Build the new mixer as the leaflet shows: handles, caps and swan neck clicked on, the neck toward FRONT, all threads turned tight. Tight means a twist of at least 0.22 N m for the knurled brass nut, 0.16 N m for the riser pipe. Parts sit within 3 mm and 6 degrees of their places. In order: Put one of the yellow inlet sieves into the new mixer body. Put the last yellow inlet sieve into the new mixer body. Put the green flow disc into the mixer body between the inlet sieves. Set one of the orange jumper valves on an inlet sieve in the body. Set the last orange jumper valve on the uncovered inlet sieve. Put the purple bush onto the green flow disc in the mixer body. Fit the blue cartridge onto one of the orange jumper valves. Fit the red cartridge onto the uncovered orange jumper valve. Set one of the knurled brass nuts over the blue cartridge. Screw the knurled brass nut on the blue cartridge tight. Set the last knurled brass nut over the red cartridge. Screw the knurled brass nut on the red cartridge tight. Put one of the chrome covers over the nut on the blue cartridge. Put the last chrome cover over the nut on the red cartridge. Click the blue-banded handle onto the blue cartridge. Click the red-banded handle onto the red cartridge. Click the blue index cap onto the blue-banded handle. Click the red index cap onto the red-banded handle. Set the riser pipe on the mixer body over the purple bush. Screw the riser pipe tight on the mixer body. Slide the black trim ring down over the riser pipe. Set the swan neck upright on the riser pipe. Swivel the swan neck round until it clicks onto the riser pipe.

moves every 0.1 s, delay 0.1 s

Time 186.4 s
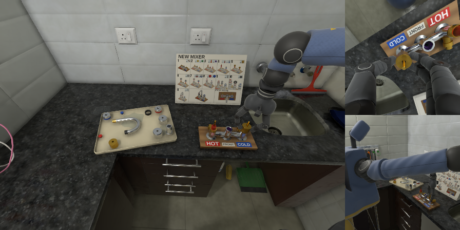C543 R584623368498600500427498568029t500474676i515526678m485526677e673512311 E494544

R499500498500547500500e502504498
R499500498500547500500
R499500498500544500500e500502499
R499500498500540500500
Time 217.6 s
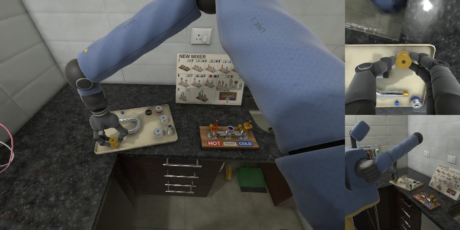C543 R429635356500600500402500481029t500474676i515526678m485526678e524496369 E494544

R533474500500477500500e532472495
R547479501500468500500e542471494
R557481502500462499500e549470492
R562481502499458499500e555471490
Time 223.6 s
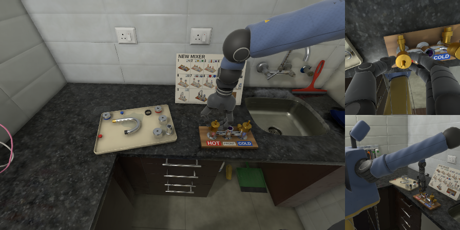C543 R547622369501600500598499479029t500474676i515526678m485526678e639492340 E494544

R499501499500527500500m500488497e507517502
R500501500500539500500t500513496
R500501500500546500500e504508500
R500501500500549500500
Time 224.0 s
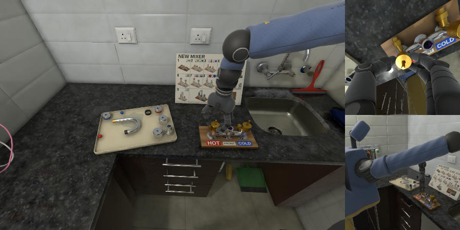C543 R547623370501600500573499432029t500474676i515526678m485526678e642497341 E494544

R500501500500549500500e504507500
R501501500500549500500
R501501500500549500500e505508499
R501501499500550500500
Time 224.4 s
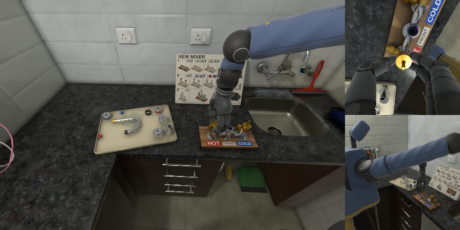C543 R547623370500600499509499400029t500474676i515526678m485526678e643500342 E494544

R501501499500550500500e507507497
R502501499500549500500e503499496
R501501498500548500500
R501501498500548500500e504503497
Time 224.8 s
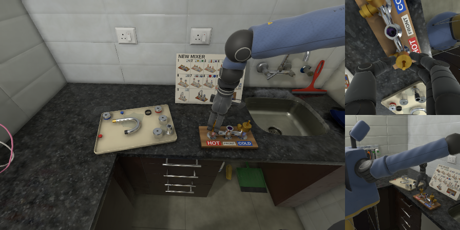C543 R548623370499600499441499420029t500474676i515526678m485526678e644500340 E494544

R501501498499548500500
R501501498499548500500e505506498
R501501497500548499500
R501501497500548499500
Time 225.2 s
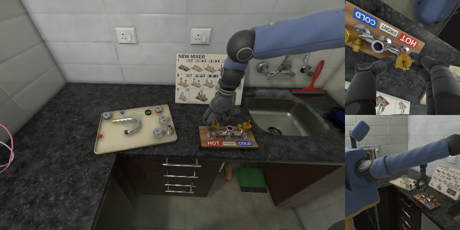C543 R548623370499600499402499478029t500475676i515526678m485527678e646501340 E494544

R500501497500548500500e505507498
R500501497500547500500
R500501497499547500500e503505499
R500501497499547500500
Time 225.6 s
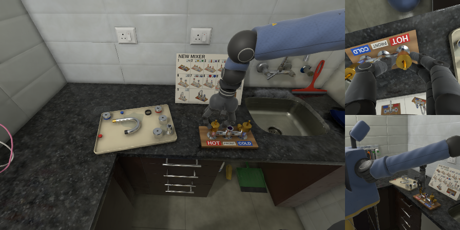C543 R548623369498600500411498546029t500475676i515526678m485527678e647503339 E494544

R499501497500547500500e502505500
R499501497500547499500
R499501497499544500500
R499501498499539500500e502505500
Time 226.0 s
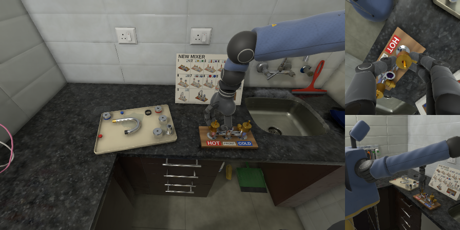C543 R548623369499600501460499592029t500474676i515526678m485526678e647505340 E494544

R499501498500528500500
R499501498500513499500
R500501498
hold
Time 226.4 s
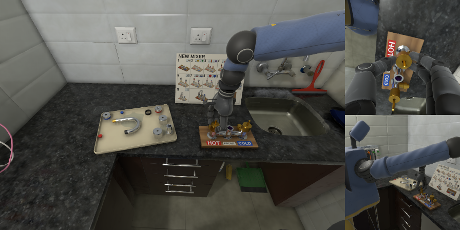C543 R547623369499600501484499599029t500474676i515526678m485526678e646504340 E494544

hold
R500501498500499500500t500506498i500494498m500494498
R500501498500498500500t500499500i500499500m500499500
R500501498499497500500t500499500i500501500m500501500
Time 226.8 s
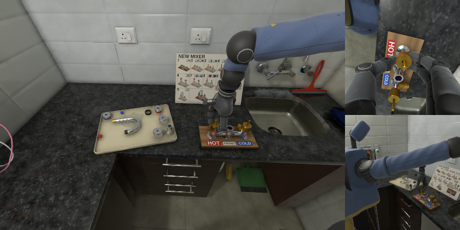C543 R548623369499600502483498599030t500474676i515527678m485527678e647504340 E494544

R500501498499494500500t500497500i500503500m500503500
R500500498500483500500t500497500i500504500m500504500
R500499499500471500500t500496500i500504500m500504500e501498498
R500498500500462499500
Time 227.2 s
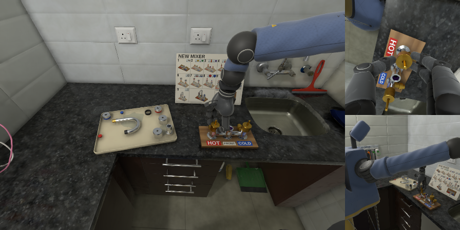C543 R548624369499600500459499591038t500470676i515531678m485530678e647504340 E494544

R499498501500456499500i500501500m500501500
R499498501500453499500t500498500e500499500
R499498501501453500500
R499498500501453500500e501497498
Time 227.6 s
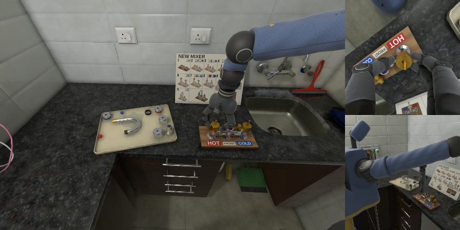C543 R548623369499600500411499545042t500468676i515532678m485532678e646503340 E494544

R499499500500452499500
R498499500500451499500e498496501
R498499500500451500500
R499498500501452500500e501498498
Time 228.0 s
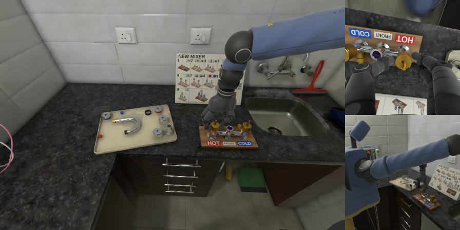C543 R548623370500600500401500483042t500467676i515532678m485532678e644501341 E494544

R499499500501452500500
R498499499501452500500e499497499
R498498500500452500500
R498498500500452500500
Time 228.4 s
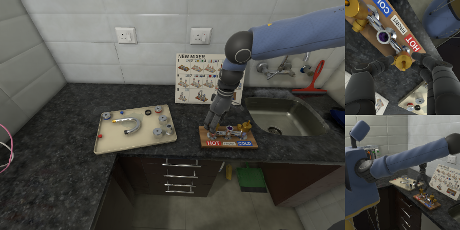C543 R547623370500600500445500417042t500467676i515532678m485532678e643499340 E494544

R498499499501452500500e500499499
R498499499501452500500
R498498498501452499500e499497500
R498499498500452500500
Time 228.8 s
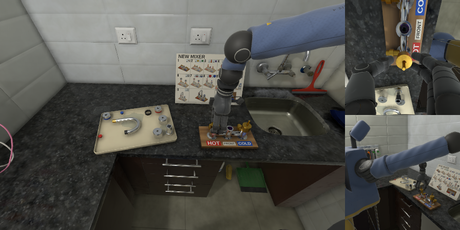C543 R547623370500600500514500401042t500467676i515532678m485532678e642498341 E494544

R498499499500452500500e500498499
R499499499500452500500
R498498498501452500500e500497498
R498498498501452500500
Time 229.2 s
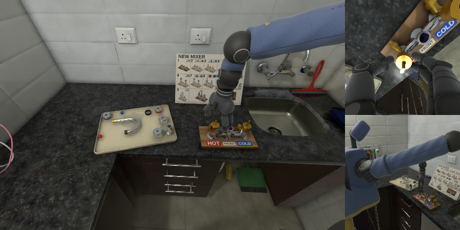C543 R547624370500600500576500435042t500467676i515532678m485532678e641496340 E494544

R499498498500452500500e500498499
R499499498500452500500
R499499498501452500500e500498498
R499499498501452500500
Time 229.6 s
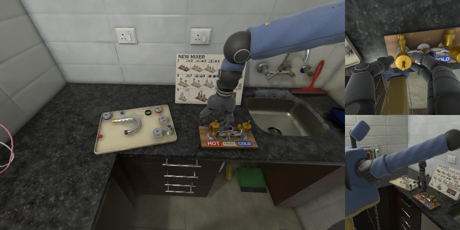C543 R547624370500600500600500502042t500467676i515532678m485532678e641494340 E494544

R499498498500452500500e500498498
R500498498500452500500
R500498498500452500500e500498498
R500499498500454500500t500505500i500495500m500495500e504504499
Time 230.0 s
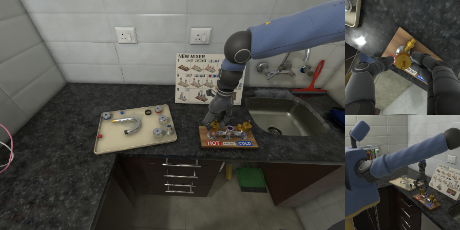C543 R547623369500600500580500561042t500467676i515532678m485532678e640493340 E494544

R499499499501459500500e508515501
R500499499501468500500t500505500i500495500m500495500
R500499499500482500500t500501500i500495500m500495500
R499498499500498499500t500499500i500495500m500495500
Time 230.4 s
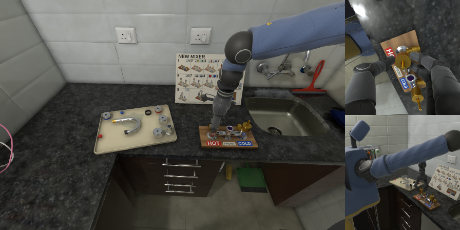C543 R547623369499600500535500594033t500471677i515527678m485526678e642495340 E494544

R498498499500517499500i500495500m500499500
R498499499500532500500t500503499i500499499m500498499
R499499499500541500500t500509498i500496498m500494498
R499499498500545500500t500513496i500493497m500490497e503505500
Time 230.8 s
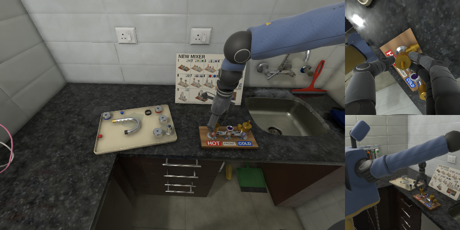C543 R547623369500600500569500572032t500471677i515524678m485526678e642497341 E494544

R499499499500547500500t500513496i500491497m500489497
R499499499500548500500e502505500
R499499499500548500500m500488496
R499498499500548500500e504506499
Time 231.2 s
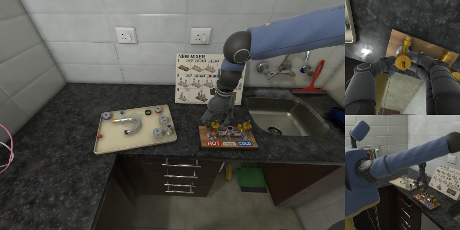C543 R547624370500600500600500510030t500473676i515524677m485526678e642498341 E494544

R499499499500549500500
R499499499500549500500e503506500
R499498500500549500500
R498499500500549500500e504506500
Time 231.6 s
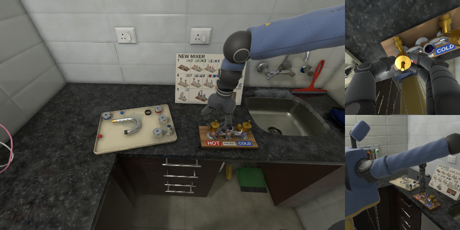C543 R547624370500600500586500449030t500472676i515524677m485526678e643500341 E494544

R498499500500549500500
R499499499500548500500e503502498
R499499500500547500500e502496497
R499499500500548500500
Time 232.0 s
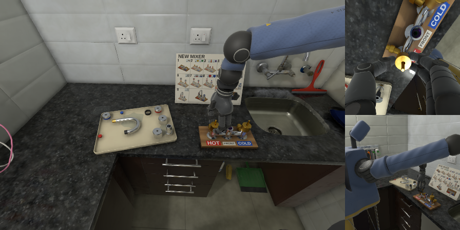C543 R547624370500600500530500404030t500473676i515524677m485526678e643501341 E494544

R499499500500549500500e504503498
R499499500501548500500
R498499500501547500500
R499499500500547500500e504505499
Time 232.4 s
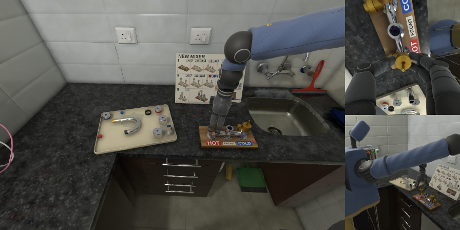C543 R548624370500600500451500413030t500473676i515524677m485526678e644502341 E494544

R499499500500547500500
R499499500500547500500e503505499
R499499500500547500500
R499499500500547500500e503505499
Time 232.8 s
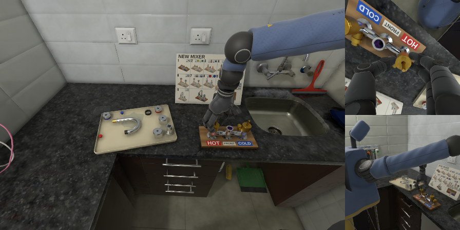C543 R548624370500600499406500465030t500473676i515524677m485526678e645503341 E494544

R499499500501547500500
R499499500501547500500e503506499
R499499500500547500500
R499499500500547500500e503505499
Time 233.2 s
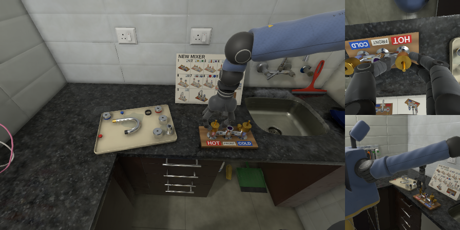C543 R548624369500600500406500534030t500473676i515524677m485526678e645504342 E494544

R499499500500547500500
R499499500500547500500e503504499
R500499500500547500500
R500499500500543500500e503504499
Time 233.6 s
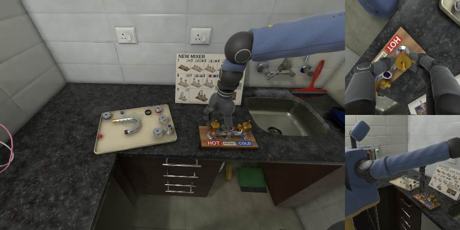C543 R547624369500600500450500587030t500473676i515524677m485526678e646505342 E494544

R500499499500537500500
R500499499500524500500
R500499499500510500500
hold
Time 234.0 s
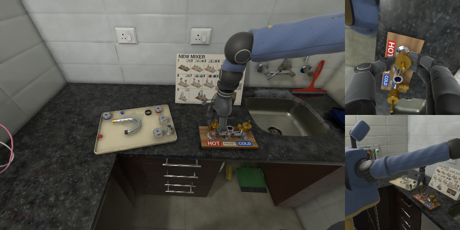C543 R547624369500600500485500599030t500473676i515524677m485526678e646506342 E494544

hold
R500499499500499499500t500507498i500495499m500493498
R500499499500497499500t500501500i500499500m500499500
R500499499500496500500t500499500i500501500m500501500
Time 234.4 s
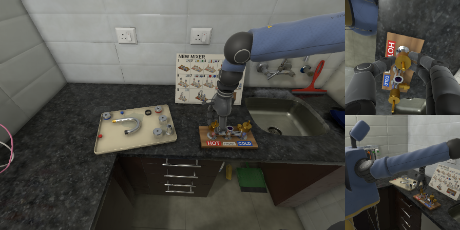C543 R547624369500600500485500599030t500472676i515524677m485526678e646506342 E494544

R501499499500493500500t500498500i500503500m500503500
R501499499500483500500t500497500i500504500m500504500e503499497
R500499499500470500500t500497500
R500498499501460500500t500498500
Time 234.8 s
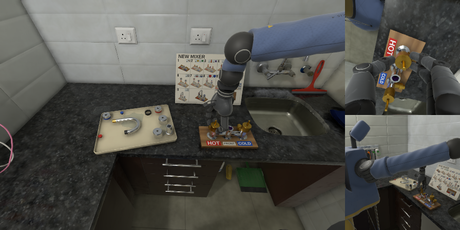C543 R547624369500600500460500592038t500469676i515528678m485530678e646505341 E494544

R500498500501454500500i500502500e503499497
R500498500500452500500i500503500m500501500
R499498499500452499500t500499500e501497499
R499499499500452500500
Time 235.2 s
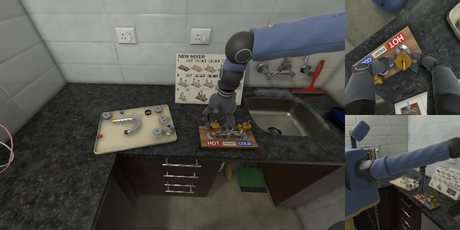C543 R548624369500600500414500552040t500468676i515530678m485531678e646505341 E494544

R499499500500452500500e502498498
R500499500501452500500
R499498500501452500500e500498499
R499498500500452500500
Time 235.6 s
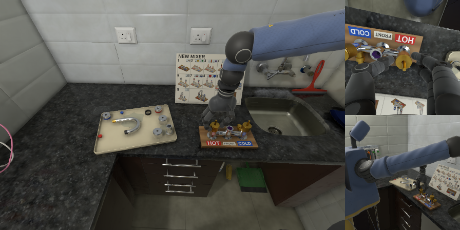C543 R548624370500600500404500473042t500467676i515531678m485531678e645503341 E494544

R498498500500452500500e500498499
R498499500501452500500
R498498500501452500500e499497499
R499499499501452499500
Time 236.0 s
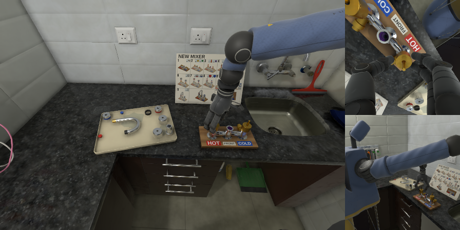C543 R547624370500600500438500421042t500467676i515531678m485531678e645502341 E494544

R498499499501452500500
R498499499500452500500e500498499
R498499499500452500500
R498498499501452500500e499497499
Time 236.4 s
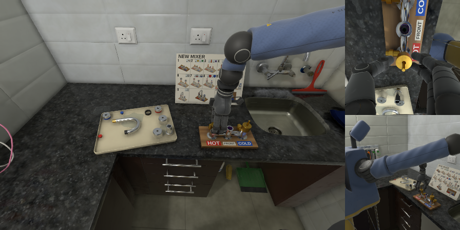C543 R547624370500600500506500400042t500467676i515531678m485531678e643500341 E494544

R498498498501452500500
R498498498500452500500
R499499498500452500500e498498499
R499499499501452500500
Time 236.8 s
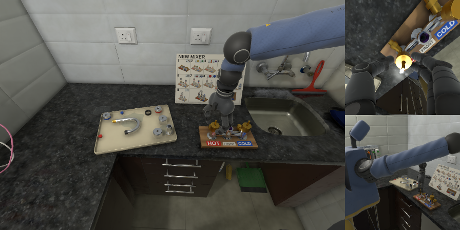C543 R547624370500600500577500436042t500467676i515531678m485531678e642498341 E494544

R498498498501452500500
R499498498500451500500e499498499
R499499498500451500500
R499499498501452500500e501498498
